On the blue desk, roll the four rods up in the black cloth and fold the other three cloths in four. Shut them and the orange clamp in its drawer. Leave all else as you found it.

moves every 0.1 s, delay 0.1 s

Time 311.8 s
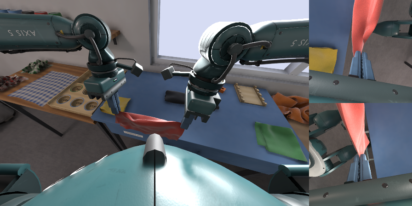C548 R523571289489598482525521595002e604514294 L469570303502597478476479405002e397513293 E500549

hold
hold
hold
hold
hold
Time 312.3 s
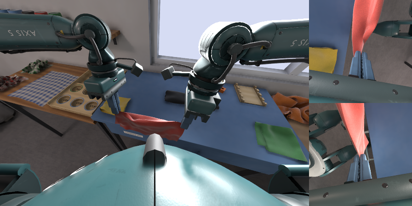C548 R523571289489598482525521595002e604514294 L469570303502597478476479405002e397513293 E500549

hold
hold
hold
hold
hold
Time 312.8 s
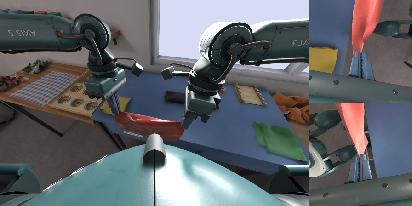C548 R523571289489598482525521595002e604514294 L469570303502597478476479405002e397513293 E500549

hold
hold
hold
hold
R500512500498500501500 L499511499499500501500
R500523499497500501500e502510503 L499522499497500501500
